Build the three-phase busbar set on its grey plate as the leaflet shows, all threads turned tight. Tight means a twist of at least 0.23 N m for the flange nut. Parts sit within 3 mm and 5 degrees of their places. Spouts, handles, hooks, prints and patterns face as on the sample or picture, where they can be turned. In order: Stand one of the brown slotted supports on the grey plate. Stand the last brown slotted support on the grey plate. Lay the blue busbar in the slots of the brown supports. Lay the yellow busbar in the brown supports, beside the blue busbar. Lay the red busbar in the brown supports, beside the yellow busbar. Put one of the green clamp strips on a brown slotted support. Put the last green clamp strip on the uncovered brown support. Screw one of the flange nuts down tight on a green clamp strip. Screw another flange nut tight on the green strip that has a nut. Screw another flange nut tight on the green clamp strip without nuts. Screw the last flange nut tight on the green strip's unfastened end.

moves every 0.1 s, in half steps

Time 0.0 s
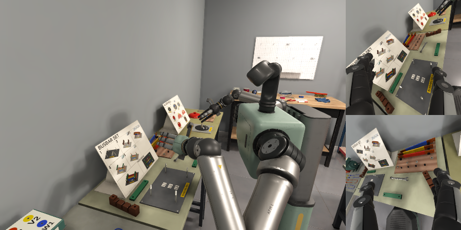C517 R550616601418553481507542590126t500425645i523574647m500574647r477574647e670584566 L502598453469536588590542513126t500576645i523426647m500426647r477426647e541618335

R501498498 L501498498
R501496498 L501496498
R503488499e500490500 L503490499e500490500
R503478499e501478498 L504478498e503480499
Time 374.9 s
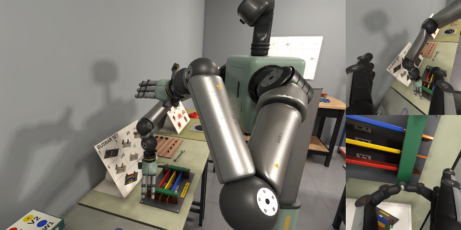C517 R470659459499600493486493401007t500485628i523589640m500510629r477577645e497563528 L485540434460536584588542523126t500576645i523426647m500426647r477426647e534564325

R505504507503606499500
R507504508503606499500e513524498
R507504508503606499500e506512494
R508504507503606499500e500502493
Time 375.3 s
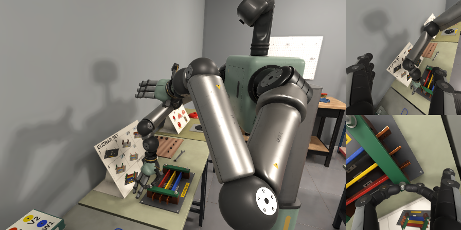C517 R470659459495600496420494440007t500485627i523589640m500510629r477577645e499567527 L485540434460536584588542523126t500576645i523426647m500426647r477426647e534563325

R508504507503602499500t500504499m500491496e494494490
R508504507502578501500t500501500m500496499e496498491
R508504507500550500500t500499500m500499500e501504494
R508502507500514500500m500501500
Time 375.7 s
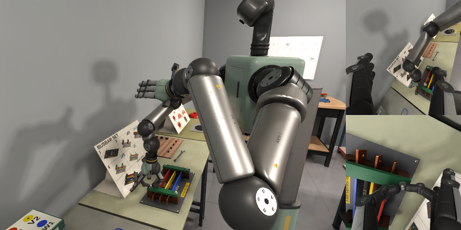C517 R470659460494600499400494494008t500485627i523589640m500511630r477577645e499567526 L485540434460536584588542523126t500576645i523426647m500426647r477426647e534563325

R509502505500482500500t500498500
R507500504500448500500t500498500m500501500
R504500505500420500500t500497500i500501499m500502500r500502499
R503500502498406499500t500495500i500504497m500506500r500508496
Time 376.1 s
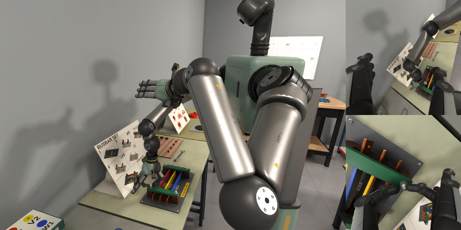C517 R470659460494600497408494462013t500483627i523589640m500514630r477578645e498565527 L485540434460536584588542523126t500576645i523426647m500426647r477426647e535563325

R502500501498404499500t500496501i500509493m500507500r500516491
R502498501498406499500i500508494m500506500r500515492e484472495
R500496500500408500500i500507495m500503500r500513492
R500496500501430498500t500499501i500510492m500500501r500510493
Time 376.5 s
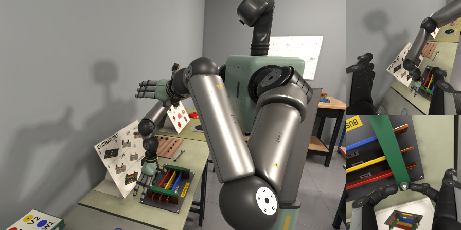C517 R471659460498600495454494411023t500480628i523593637m500521630r477594636e495559527 L485540434460536584588542523126t500576645i523426647m500426647r477426647e534564325

R502498501503454499500r500508493
R502498501503478499500r500506495
R502498501500492500500m500499500
Rr500502498
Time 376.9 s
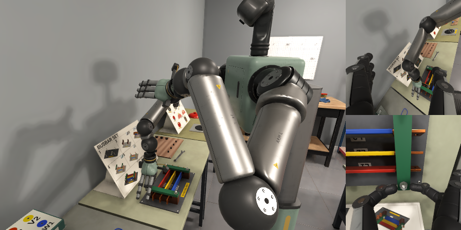C517 R470659460499600496475496403023t500479629i523602630m500520631r477602630e494558525 L485540434460536584588542523126t500576645i523426647m500426647r477426647e534564325

R502500504500500500500
R503500502500502500500t500501500m500498500
R500500500503514499500t500505500m500495500
R498500499504526500500m500495500
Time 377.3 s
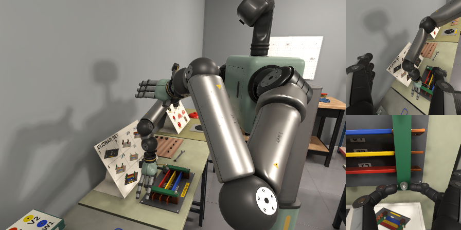C517 R470660460500600497471497404021t500480629i523602630m500518631r477602629e494558525 L485540434460536584588542523126t500576645i523426647m500426647r477426647e534564325

R498500499504520500500m500495500
Rt500503500m500495500
R502498501500502500500t500503500m500495500
Rt500503500m500495500
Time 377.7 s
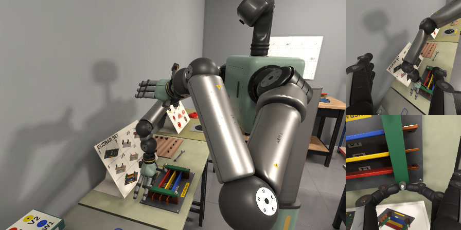C517 R470660459499600499462499408011t500484629i523602630m500513631r477602629e494559523 L485540434460536584588542523126t500576645i523426647m500426647r477426647e534564325

Rt500501499m500496498
Rt500509494i500498502m500484490r500498502
Rt500515489i500495504m500475480r500496504
R502502501500502500500t500518487i500492507m500471476r500494505
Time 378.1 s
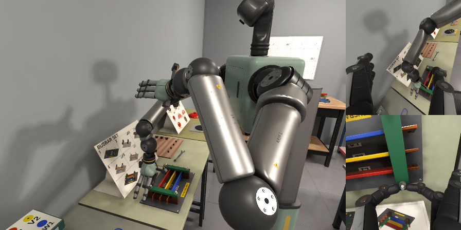C517 R470660459499600499462499408011t500484629i523599632m500513631r477600631e494559523 L485540434460536584588542523126t500576645i523426647m500426647r477426647e534564325

R502502501500504500500r500494505
R502502501500506500500t500520487i500494505m500470476r500494505
R502502501500510500500t500520486i500493505r500493505
R503502502500516500500r500493505
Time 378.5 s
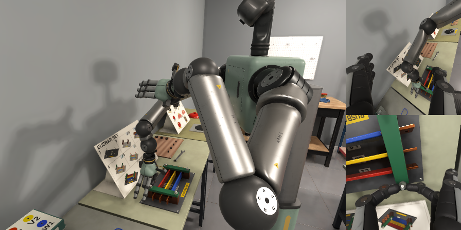C517 R470660459500600499457499410011t500484629i523591639m500513631r477593637e494559523 L485540434460536584588542523126t500576645i523426647m500426647r477426647e534564325

R502502504500520500500r500493504
R501502503500520500500r500493504
Rr500493504
R503502502499506502500r500493504
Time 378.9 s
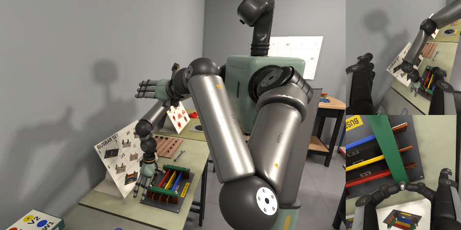C517 R470660459499600499447499415010t500484629i523586642m500512631r477585642e495560523 L485540434460536584588542523126t500576645i523426647m500426647r477426647e534564325

Rr500493504
hold
hold
R503506502500504500500
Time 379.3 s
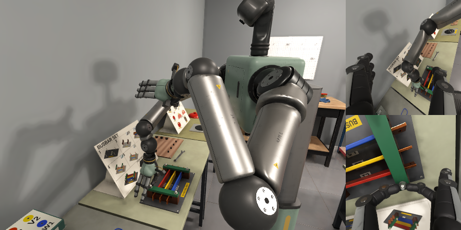C517 R470660459499600499446498416010t500484629i523586642m500513631r477579645e495560523 L485540434460536584588542523126t500576645i523426647m500426647r477426647e534564325

R503512502500508500500
R503518502500512500500
R503522502500518500500
R503524502500526500500e504512493
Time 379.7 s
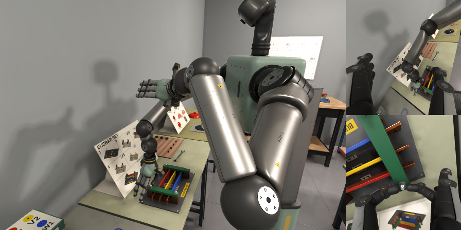C517 R470660460498600499438498422011t500484628i523586642m500513630r477579645e495561523 L486540434460536584587543523126t500576645i523426647m500426647r477426647e534564325

R503526502501534498500
R503524502501540498500
R505524503500540500500
R505524503500542500500
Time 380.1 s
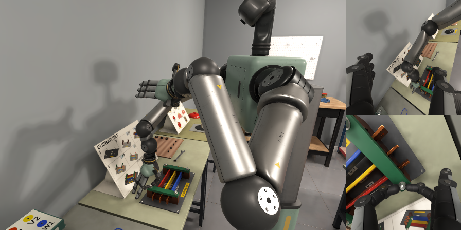C517 R470660460498600499419498441011t500484628i523586642m500512630r477579645e496563523 L486540434460536584588542523126t500576645i523426647m500426647r477426647e534564325

R505524503501542498500
R506524501501542498500
R506524501500540500500
R506524501500528500500
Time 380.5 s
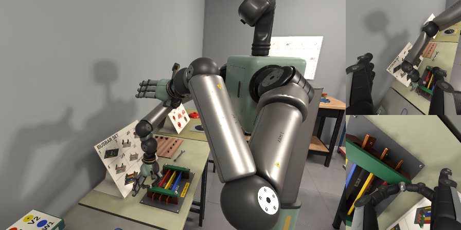C517 R470660460498600499407498464011t500483628i523586642m500512630r477579645e497565523 L486540434460536584588542523126t500576645i523426647m500426647r477426647e534564325

hold
hold
R504520500t500516491i500502499m500475484r500499500
R504516500t500507497i500501499m500489495
R504512500t500499500i500499500m500499500r500501500
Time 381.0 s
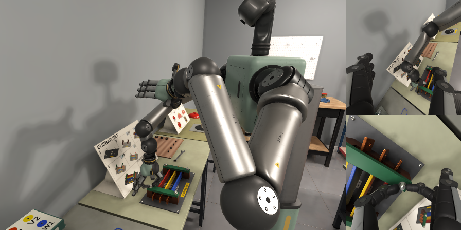C517 R470660460498600499406498466011t500483628i523587641m500512630r477578645e497565523 L485540434460536584588542523126t500576645i523426647m500426647r477426647e534564325

R504506500i500499500m500501500r500501500
R504500500t500499500i500498501e497492498
R505496503t500499500i500498502m500502501e492486498
R503496502t500496501i500499501m500504501r500501499e492484498
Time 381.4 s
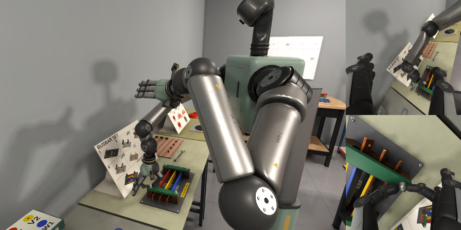C517 R470660460499600500406499467013t500482628i523585642m500513630r477579645e497564524 L485540434460536584588542523126t500576645i523426647m500426647r477426647e534564325

R503496502t500495501i500505497m500507501r500507496e495488497
Rt500497501i500511493m500507501r500513492e496492495
Ri500513491m500504500r500515491
Ri500512491r500515490
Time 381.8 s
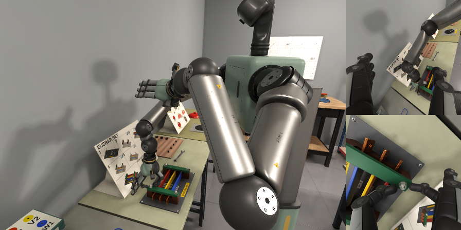C517 R470660460499600500406498467023t500479629i523593637m500520631r477590639e496562523 L485540434460536584588542523126t500576645i523426647m500426647r477426647e534563325

Rr500511492
R502498501500498500500i500505495r500508494
R501498503498484503500i500504497r500505496
R501500503497466505500i500503497
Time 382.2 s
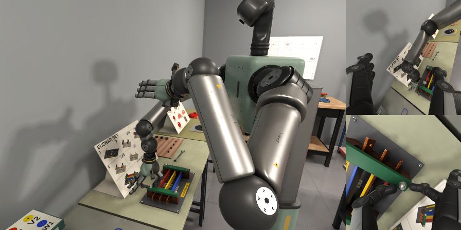C517 R470659460498600499407498463023t500478629i523599632m500520631r477602630e496562524 L485540434460536584588542523126t500576645i523426647m500426647r477426647e534563325

R502500504495436504500
R502498501495410504500
R499498502495398504500e488470505
R500498500497394501500
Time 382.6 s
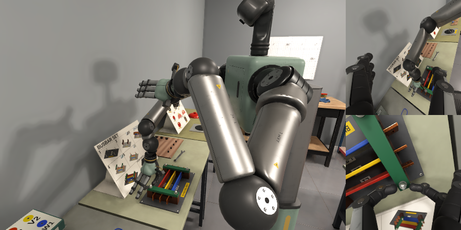C517 R470660460496600495444494417023t500478629i523602629m500520631r477602630e495558526 L485540434460536584588542523126t500576645i523426647m500426647r477426647e534563325

R501498503498394499500
R502500501500400500500
R502498501502424501500
R503498499504452500500
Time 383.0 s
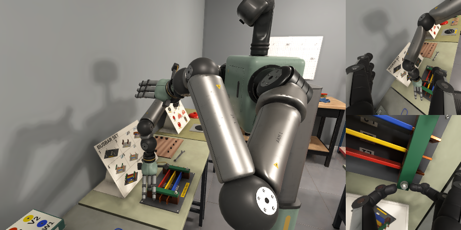C517 R470660460500600495511495401024t500478629i523603629m500520631r477602630e492552524 L485540434460536584588542523126t500576645i523426647m500426647r477426647e534563325

R501498498503476499500
Rt500502499
hold
Rt500503499
Rt500502499m500498500
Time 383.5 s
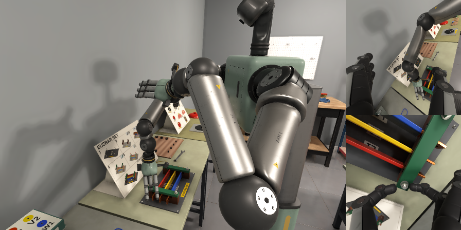C517 R470660460501600496522496402025t500477629i523603629m500520631r477602630e492552522 L485540434460536584588542523126t500576645i523426647m500426647r477426647e534563325

R502498497502500501500t500501499m500495500
R503498495503498502500
R503498495m500495500
Rt500501500m500495500
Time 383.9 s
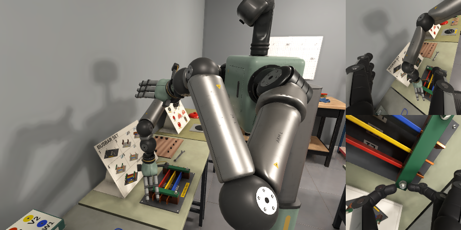C517 R470660459500600498523498403020t500478629i523603629m500515631r477602630e491551521 L485540434460536584588542523126t500576645i523426647m500426647r477426647e535563325

Rm500495500
Rm500495500
Rm500495500
Rt500503499i500499501m500496498
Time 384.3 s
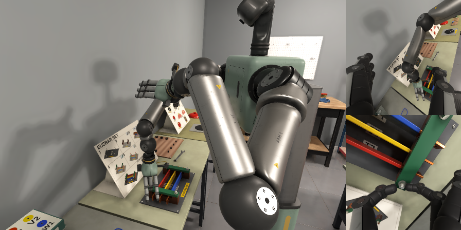C517 R470660459500600498523498403015t500478629i523603629m500511631r477602630e491552520 L485540434460536584588542523126t500576645i523426647m500426647r477426647e535563325

Rt500510496i500495504m500488492r500498502
R502502504500502500500t500516492i500494505m500479484r500495504
R502502504500504500500t500518489i500494505m500474479r500492506
R501502505500506500500t500515491i500494505r500493506e498494496
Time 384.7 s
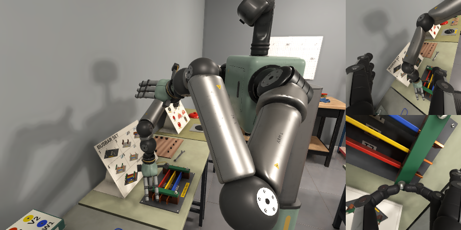C517 R470660459500600498521498402008t500484627i523597634m500509629r477596634e491552520 L485540434460536584588542523126t500576645i523426647m500426647r477426647e535563325

R501502505500510500500t500517490i500494505m500473479r500494505e499498497
R501502505500516500500i500493505r500493505
R501502505500520500500i500493504
R501502505500520500500i500493504m500472478
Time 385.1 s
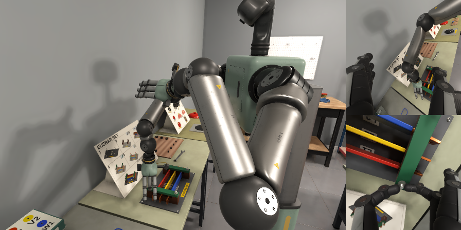C517 R470660459500600498510498400007t500484628i523589640m500509630r477589640e491552521 L485540434460536584588542523126t500576645i523426647m500426647r477426647e534563325

Ri500493504r500496503
R501504505500506500500i500493504r500495503
Ri500493504m500472477r500496502
Rr500500499
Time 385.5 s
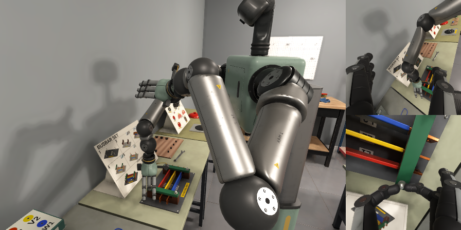C517 R470660459500600498506498400007t500484628i523581644m500509630r477584643e491552521 L485540434460536584588542523126t500576645i523426647m500426647r477426647e534563325

Ri500497501r500499500
R501508505500506500500r500497501
R501514505502510501500i500498500r500494503
R501520505502514501500
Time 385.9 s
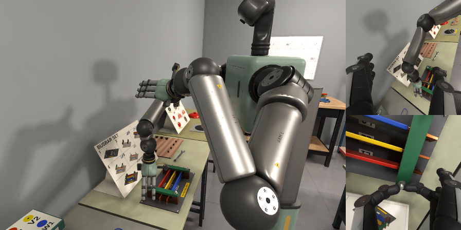C517 R470660459500600498502498400007t500484627i523578645m500509629r477581644e492553521 L486540434460536584587542523126t500576645i523426647m500426647r477426647e535563325

R501524505500520500500m500472478r500495502
R503524506500528500500
R503524506500534500500
R503524506501538498500m500473480
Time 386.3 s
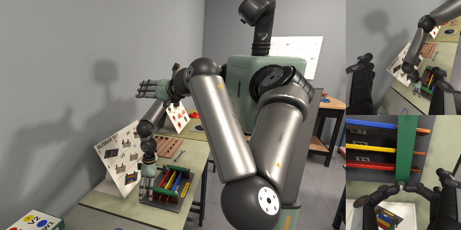C517 R470660459499600498482498402008t500483626i523578645m500509629r477577645e492555521 L486540434460536584588542523126t500576645i523426647m500426647r477426647e535564325

R503524506501538498500
R506522506500538500500
R506522506500538500500
R506522506500538500500
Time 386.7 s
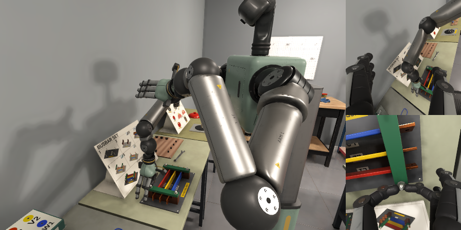C517 R469660459499600499457498410009t500483626i523578645m500509629r477577645e493557522 L485540434460536584588542523126t500576645i523426647m500426647r477426647e535564325

R507522504500538500500e507516500
R507522504500538500500
R508522502500536500500
R509522501498524499500
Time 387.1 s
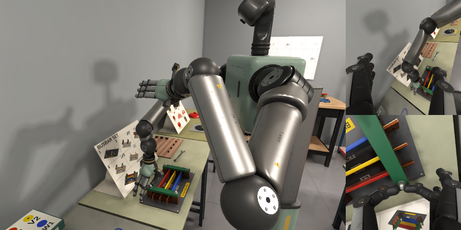C517 R469661460498600499436498423004t500485625i523578645m500507627r477577645e494559522 L485540434460536584588542523126t500576645i523426647m500426647r477426647e535564325

hold
Rt500515493m500476484
hold
Rt500512495m500481488
R510516499t500504499m500493497
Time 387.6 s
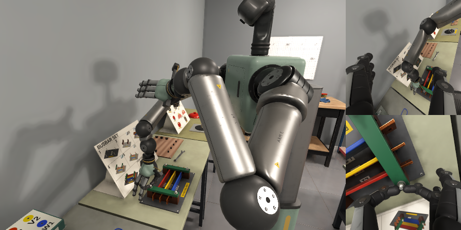C517 R469661460499600498435498424004t500485625i523578645m500507626r477577645e495559523 L485540434460536584588542523126t500576645i523426647m500426647r477426647e535564325

R510510499t500499500m500499500
R510506499m500500501
R510500499t500498500
R510494499m500501501
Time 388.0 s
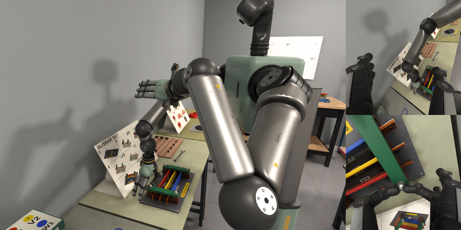C517 R469661460499600498435498424005t500484624i523578645m500507626r477577645e495559523 L485540434460537584588542523126t500576645i523426647m500426647r477426647e535563325

R510492499t500496501i500503499m500504501r500503499
R510490499500498500500t500492502i500510495m500511502r500511495
Rt500490503i500514493m500513503r500514492
Rt500488505i500514492m500515504r500516490
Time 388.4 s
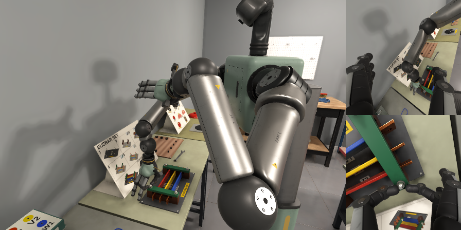C517 R468660459498600498435498424014t500483626i523585641m500515628r477585642e494559523 L485540434460537584588542523126t500576645i523426647m500426647r477426647e535563324

R513492501t500488504i500513492m500507502r500513491
Rt500487504i500511491m500501501r500512491
Rt500487504i500508493
R505498503500500500500t500487504i500504496r500505496
